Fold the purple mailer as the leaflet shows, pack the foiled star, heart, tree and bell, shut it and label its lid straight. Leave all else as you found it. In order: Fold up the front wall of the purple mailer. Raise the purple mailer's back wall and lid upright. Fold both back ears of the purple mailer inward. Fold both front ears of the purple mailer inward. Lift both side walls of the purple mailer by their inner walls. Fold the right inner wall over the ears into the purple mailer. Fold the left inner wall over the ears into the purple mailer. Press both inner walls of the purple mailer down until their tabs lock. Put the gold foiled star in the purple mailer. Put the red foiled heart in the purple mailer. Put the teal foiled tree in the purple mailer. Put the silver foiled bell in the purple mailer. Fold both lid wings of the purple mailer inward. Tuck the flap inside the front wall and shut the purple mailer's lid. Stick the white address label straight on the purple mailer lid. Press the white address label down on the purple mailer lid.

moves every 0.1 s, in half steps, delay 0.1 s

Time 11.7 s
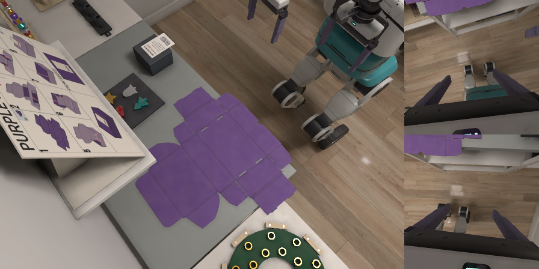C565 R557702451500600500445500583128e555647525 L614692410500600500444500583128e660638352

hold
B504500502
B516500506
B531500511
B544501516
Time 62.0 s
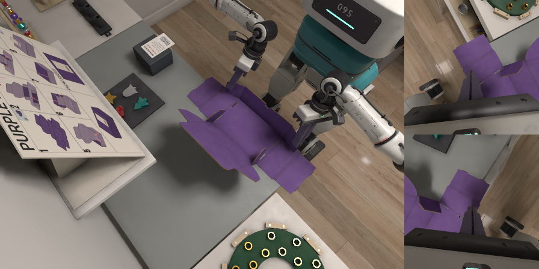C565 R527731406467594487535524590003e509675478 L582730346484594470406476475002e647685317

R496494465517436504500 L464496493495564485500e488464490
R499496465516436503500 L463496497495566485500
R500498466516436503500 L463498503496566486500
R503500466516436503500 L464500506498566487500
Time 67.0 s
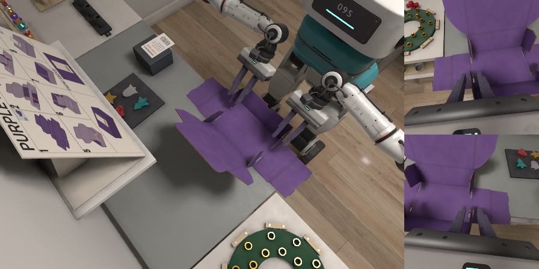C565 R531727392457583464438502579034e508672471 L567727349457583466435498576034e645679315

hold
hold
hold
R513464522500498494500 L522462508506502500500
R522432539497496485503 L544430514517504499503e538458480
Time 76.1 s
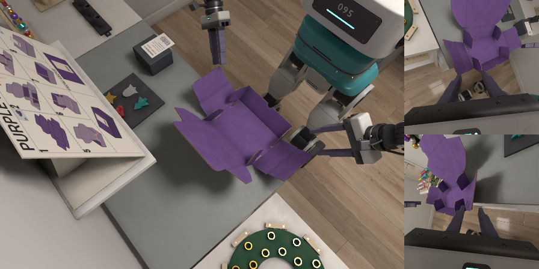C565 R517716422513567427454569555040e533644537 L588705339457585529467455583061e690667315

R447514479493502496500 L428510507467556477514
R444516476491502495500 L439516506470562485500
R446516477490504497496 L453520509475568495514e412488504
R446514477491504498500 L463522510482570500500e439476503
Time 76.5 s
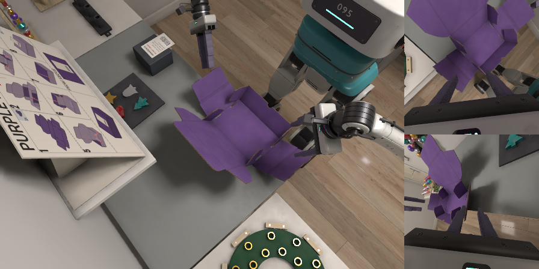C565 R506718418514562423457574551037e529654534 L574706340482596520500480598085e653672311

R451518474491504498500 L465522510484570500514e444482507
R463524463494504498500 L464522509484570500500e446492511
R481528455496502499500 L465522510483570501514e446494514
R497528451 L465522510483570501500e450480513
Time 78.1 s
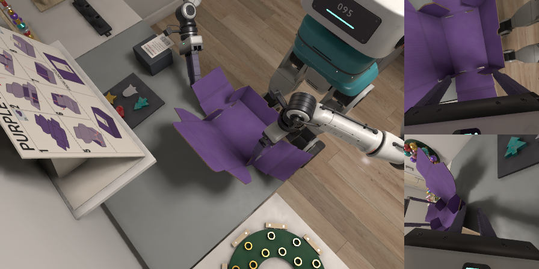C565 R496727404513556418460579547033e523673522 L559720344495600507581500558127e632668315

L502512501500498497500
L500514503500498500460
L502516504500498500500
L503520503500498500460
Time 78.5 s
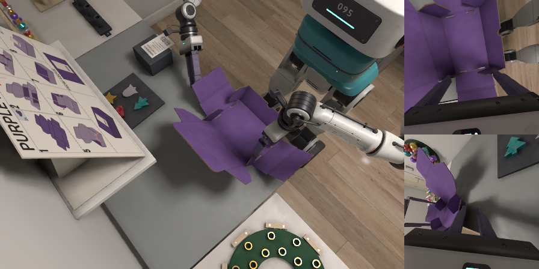C565 R496727404513556418460579547033e523673522 L559720344494600506581501559126e632668315

L502520501499500502463
L502520501497502503461
L502520501498504499500
L502514501502504494500
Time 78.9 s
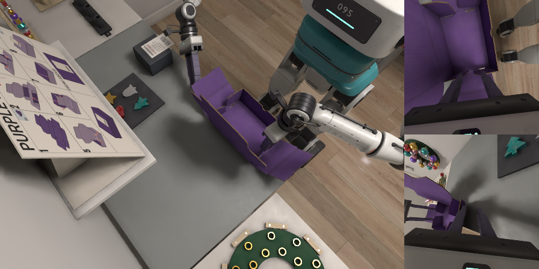C565 R496727403513556418460579547033e523673522 L559723345493600506581502559046e633669315

L503514500502502494480
L503514500
hold
hold
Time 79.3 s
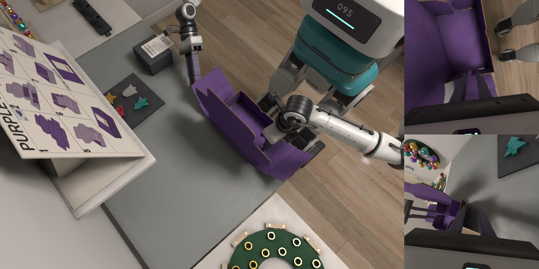C565 R496727403513556418460579547033e523673522 L559725345496600507582499557026e632670316

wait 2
R500498494
R502494488
R507486485498500499500
R514480483497500497527
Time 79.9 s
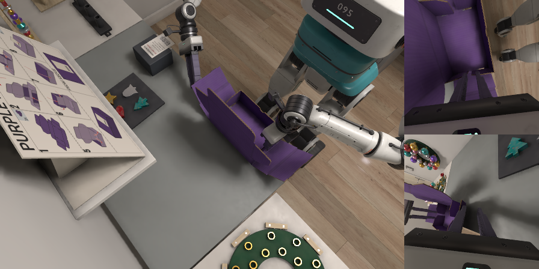C565 R496726402513556418460579547033e523673522 L559725345496600507582499557026e632670316

R519482477495500496500
R523488473494500495535
R534484460494500495500
R544478448495500496540
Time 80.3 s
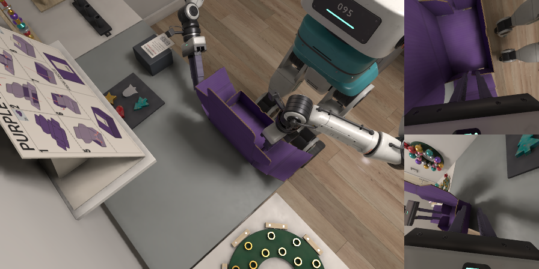C565 R500723398515553416462581545033e522674521 L559725345496600507582499557026e632670316

R553486435497500497538
R556498432497500497514e484520460
R548508444497504500500e488514468
R535512459499506507489e491508477
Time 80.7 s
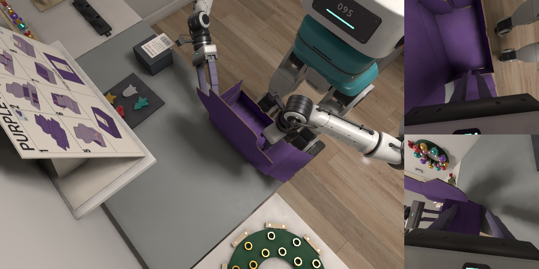C565 R510720385516550415465583543088e519678514 L559725345496600507582499557026e632670316

R527514471505508515500
R523514480513510522492 L499506502502500501500
R517516483521510528500
R508520488527510536496
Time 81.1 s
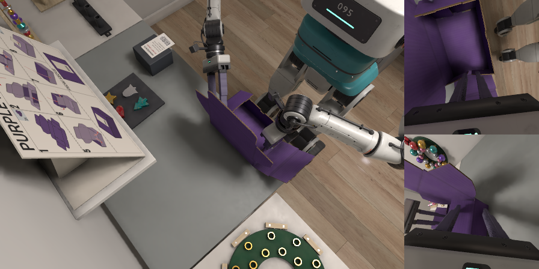C565 R517722378505554416459578548069e517679509 L559725345496600507582499557026e632669316

R499522492530512542500
R497522495530512544496
R497526497532510546500e492526417
R496532499532508546494
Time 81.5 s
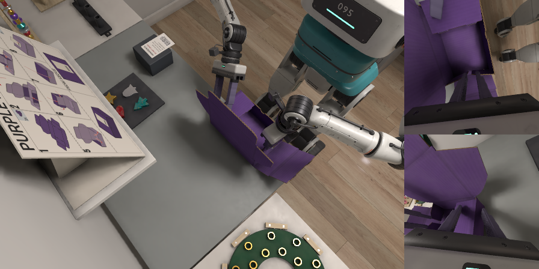C565 R518725375480568429444552565061e516686496 L559725345496600507582499557026e632670316

R492532501529506543500
R490534505526506538491
R490528505521504534500
R489526507518502528489
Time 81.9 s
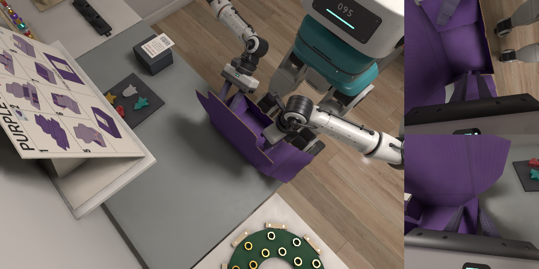C565 R517731375455570444437519575046e516691480 L559725345496600508582499557026e632670316

R488522508515502523500
R489518509510502516488
R488514511505500510500
R490514512502500501489 L500506497
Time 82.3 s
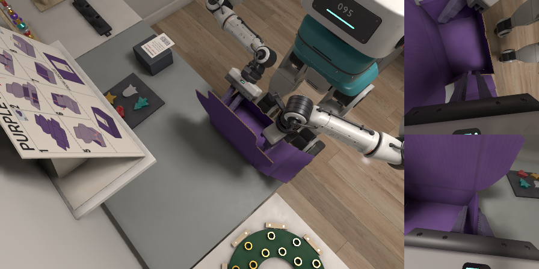C565 R515735376442565452436500577024e518694475 L559724345496600508582499557026e632670316

R491510511
R492508506501502498493
R495504503500502500487
hold
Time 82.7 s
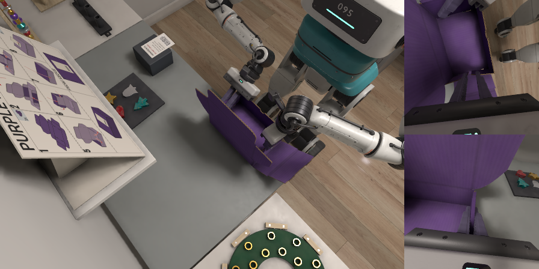C565 R514736378442565451436500577009e518694477 L559724345496600507582499557026e632670316

hold
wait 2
L513472488507478498507
L526444472514454499500
L530446465520440501500
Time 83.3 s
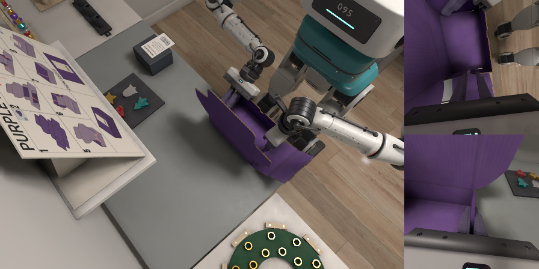C565 R514736378442565451436500577009e518694477 L561720343496599511575496566026e633669315

L534466463524436499500
L534476463525434498500
L532478462524432497500
L532480462524432497500
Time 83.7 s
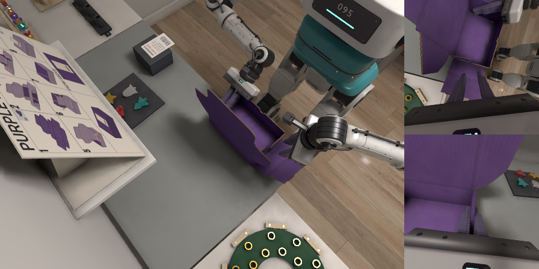C565 R514736378442565451436500577009e518694477 L568713335487596524535482592033e647668311

L532480462524432499504e579492494
L532488459526434504500
L529498454529436509508
L523520449534440519500
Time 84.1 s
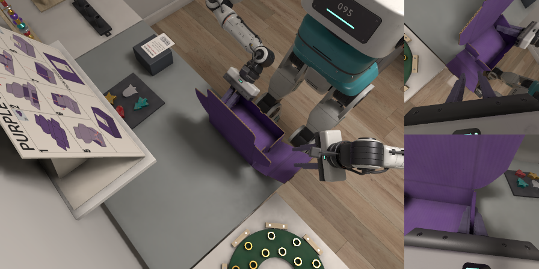C565 R514736378442565451436500577009e518694477 L576709326472591532487464592045e664667310

L515536445536446528508
L514546444537448534500
L510548442535450535506
L496556449531454532500
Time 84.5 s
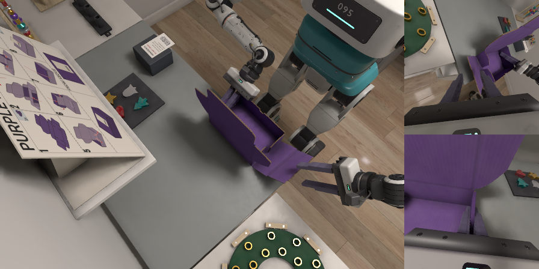C565 R514736378442565451436500577009e518694477 L579717314440571537464435567059e688669315

L480564462525462524500
L464558487514476514500
L453542509e471534497
L463516519e477514493
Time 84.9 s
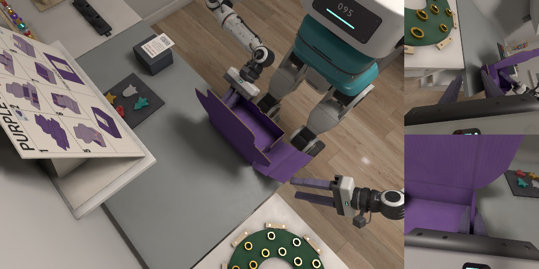C565 R514736378442565451436500577009e518694477 L574729308422555530462420547059e693674319

L479490516498500499504
L486474520500500500500
L482466524503500503519
L475468529505500504500
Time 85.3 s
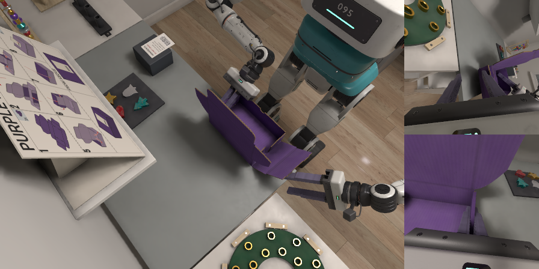C565 R514736378442565452436500577009e518694477 L569727313422555530462420547073e690675318

L474474530506500505500
L483486520
L494496508
hold
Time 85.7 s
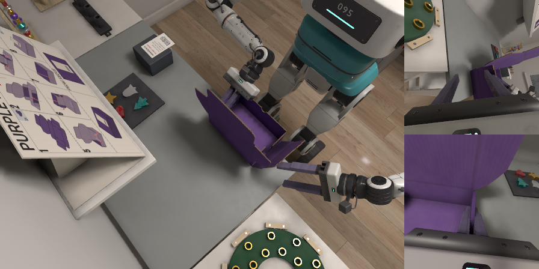C565 R514736378442565452436500577009e518694477 L565722317421552532464418544078e689675317

hold
L481490526503500503510
L460480550
L447484565504502501500
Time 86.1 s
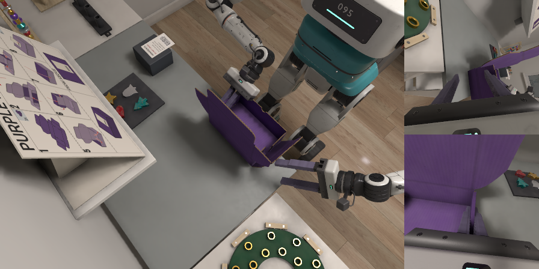C565 R514736378442565451436500577009e518694477 L562721321420551532465417543078e689675317

L443496567503500503508
L454508558499496502500
L465512544493492502489e475498492
L476512532484492497500e475482486
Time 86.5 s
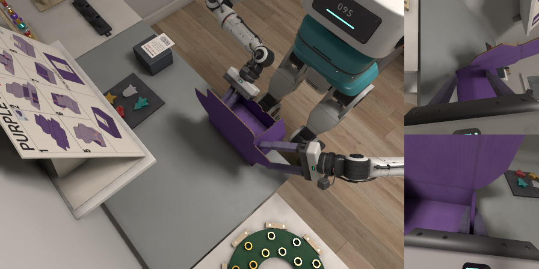C565 R514736378442565451436500577009e518694477 L551721334419550531465416542078e681679316

L484514525477492491492e472484487
L489514519466490484500
L491520511457488479496
L492522503453488478500
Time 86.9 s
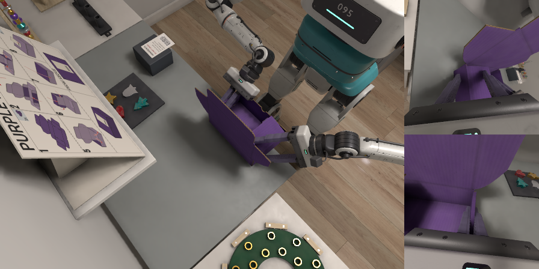C565 R514736378441565452436500577009e518694477 L548723339422561513455430556065e675677313

L490524502453490478496
L493528499451492477500
L496530499453494478494
L498536496456496481500e429518513
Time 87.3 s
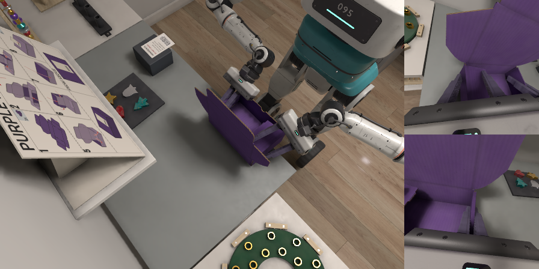C565 R513736379441565452437499577009e518694477 L546727339432571482442462572056e660682314

L500538494460496485490
L502538491466498487500
L502532494471500488490
L505526488478500489500
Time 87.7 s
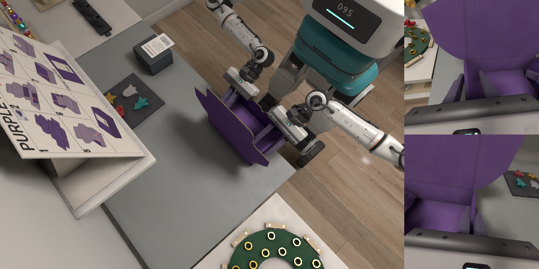C565 R513736379441565452437499578009e518694477 L547732338439568459437490577038e647687318

L505522491485502493490
L510520488494500495490
L512520489501500498490
L510514488503500500490
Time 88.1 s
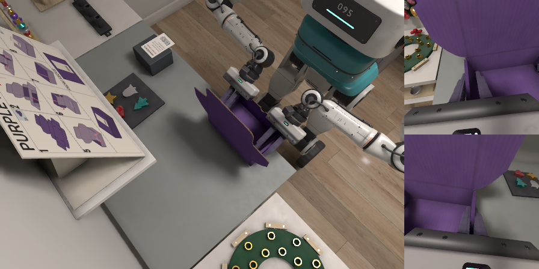C565 R513736379441565452437499578009e518694477 L548735336441565453437500578020e644688319

R504504495501496498500 L506514492503500497493
hold
L503512497501500496493
L503512497501500496493
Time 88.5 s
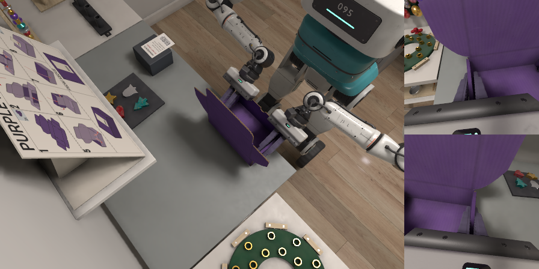C565 R513736379441565452437499577009e518694477 L548735335440565453437499578009e646688319

L502512501503502497495
hold
hold
hold
R486498480e492486491 L483500486
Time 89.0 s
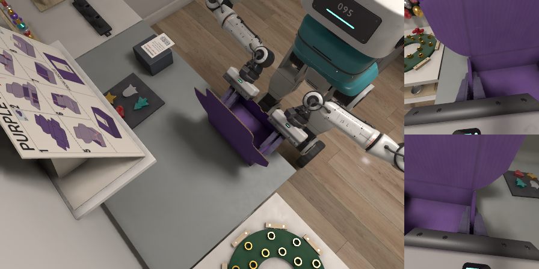C565 R513736379441565452437499577009e518694477 L548735335441565452437499578009e646688319

R464492462e489480482 L462492470
R452490454e490482478 L450490460
R454494455e494488479 L449494462
R454500455e497490476 L449500462
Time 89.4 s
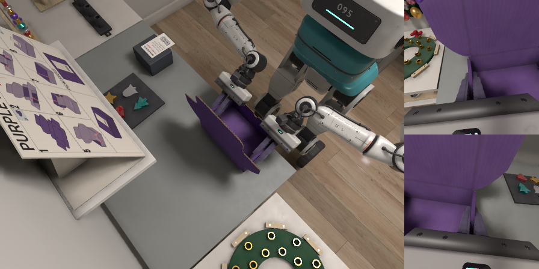C565 R505735372442566453436499577009e516691474 L541734328442566453437500577009e643686318

R455504457 L450504463
R474502472 L468502478502502501500
L488500495
hold
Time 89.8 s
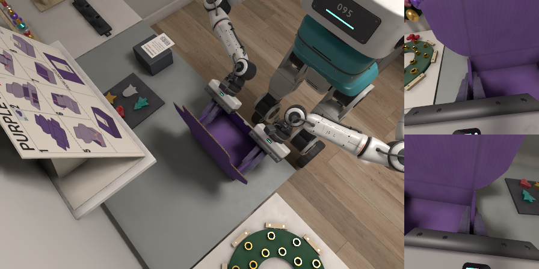C565 R497736365442566453436499577009e516689469 L533734321442566453437500577009e639685319

R505500497
hold
B509500500
B524500500
B539500500
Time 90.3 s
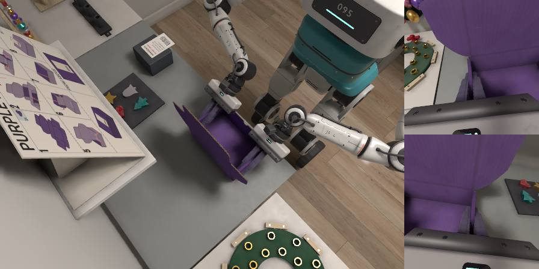C565 R496735365441565452436499577009e515689469 L532734321441566452437500577009e638685318

B546500500
B545500500
B534500500
B517500500
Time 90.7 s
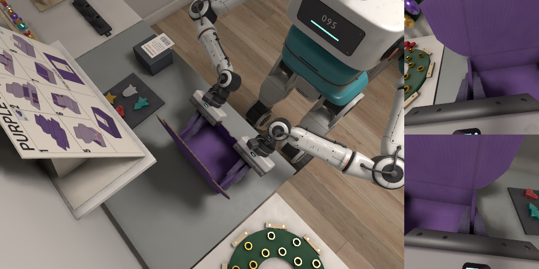C565 R482736352441566453436499577009e501689457 L518735309442566453437500577009e624685307

hold
hold
hold
hold
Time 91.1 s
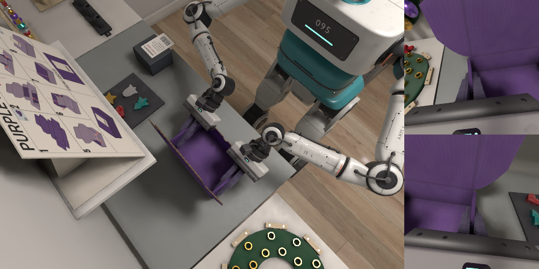C565 R479735350441565452436499577009e497689454 L514734306442566453437500577009e620685304

hold
hold
R505504497497496500509 L499508504499500502509
R507508495494494500500 L500516503496500505500
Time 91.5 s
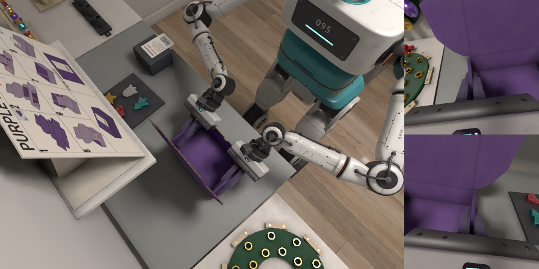C565 R479735350441565452436499577009e498689454 L514734306442566452437500577009e621685304

R508506497493496502500 L500514503491500511500
R510504495493496505500 L500518500487500518500
R508504497495496503500 L500520503490500515500
L500522503495500506500
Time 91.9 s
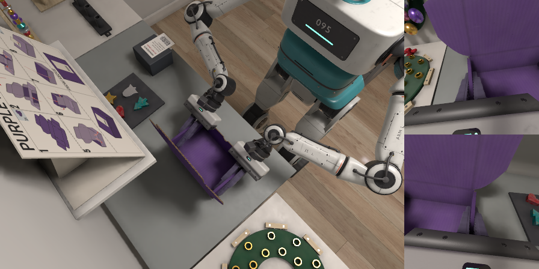C565 R479736350439562450436500577009e498691455 L514735306436556447436500577009e622689305

R505504494 L500524503496500505500
R504504493 L500528503495500506500
R501504490
R498504490 L500530503498500506512
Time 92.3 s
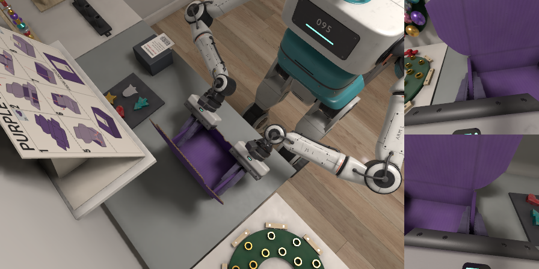C565 R479736350439562450436500577009e498691456 L514735306435554446436500577010e623690306

R498504490
L500530503497502503534
R499504492
hold
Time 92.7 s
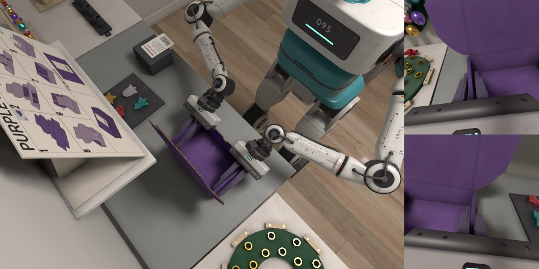C565 R478736349440561449435500576009e498691456 L514736307435555447437499577028e623690306

hold
hold
R501506496495500503500 L502514494498496499500
R501508496489500509500 L504506495504496493500
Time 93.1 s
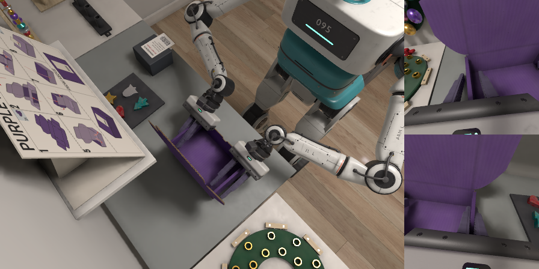C565 R478736349440561448435500576009e498691456 L514737307435556449438499578044e623690306

R501512498491500511500 L501498493502496494500
R503516500492500506500 L501496493501498496500
R503520500492500506500 L501500496503500497500
R502524501492500509500 Le498492496
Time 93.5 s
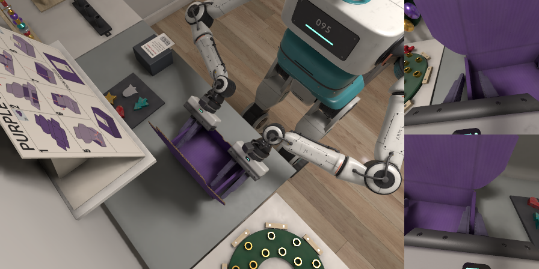C565 R478736348438556446434501576010e499692457 L514736307439562450437500577044e621688305

R502526501494500508509
R502528501494502508512
L500502500
hold
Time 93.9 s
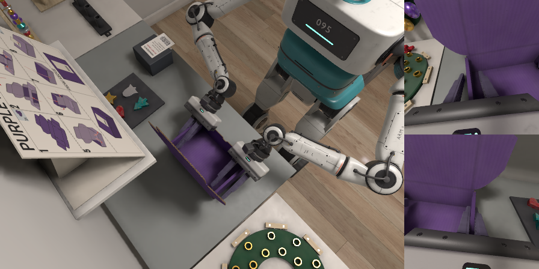C565 R478736348437555445434500575019e499693457 L514736307439562451437499577044e621687305

L498502499
R497526503494504508522
hold
R497524503
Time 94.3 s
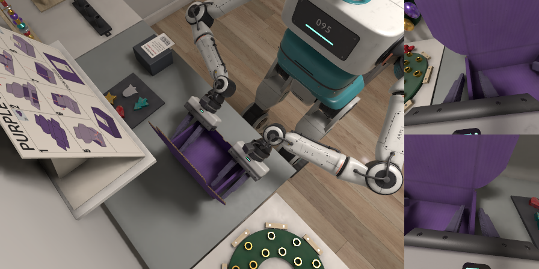C565 R478736348438556444434501575044e499693457 L515736307439562451437499577044e622687305

hold
R497522503
R497514503499504504500
R499506504504504498500
R496498502504502495500
R496496499503502497500e495488493
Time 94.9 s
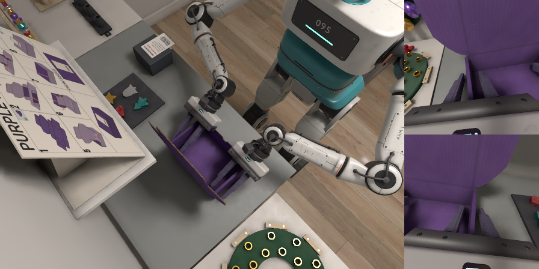C565 R479737348440560447434501575044e499692456 L514736307439562451437499577044e622687305

hold
hold
R502500501500500500500
hold
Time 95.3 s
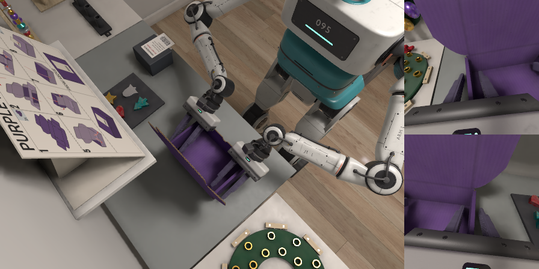C565 R478737348440561448435501576044e498691455 L514736307439562451437499577044e622687305

hold
R497500495500500500497 L497500495500498500497
R493500489501498498496 L495500490501496498496
R493500486 L493500489
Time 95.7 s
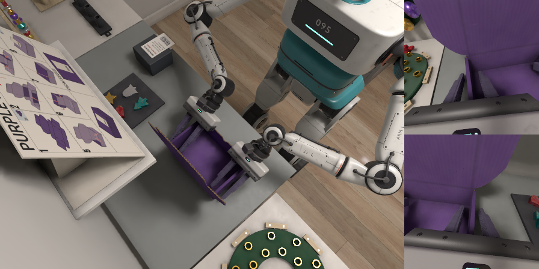C565 R478736348441561448435500576044e498691455 L514736306439562450436499577044e621687305

R495500488501498498500 L493500489501498498497
R497500492
R497500497500498500497 L498500499500500500497
hold
